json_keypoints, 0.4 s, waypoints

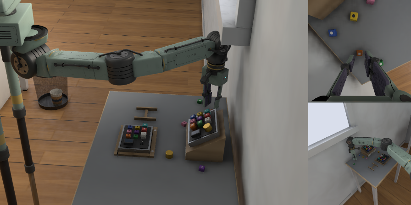R 882 -20 842, 0 1 -100, -77 64 1, 28. Base. Camera 603 -1417 1694, 4 85 -52, 100 -3 2
{"arm": {"points": [882.2, -21.4, 962.4, 900.4, -35.8, 842.3, 863.6, -5.0, 842.6]}, "base": [0.0, 0.0, 0.000]}

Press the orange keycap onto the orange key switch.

{"arm": {"points": [881.8, -21.4, 956.4, 900.4, -35.8, 836.3, 863.6, -5.0, 836.5]}, "base": [-0.7, 0.3, 0.000]}
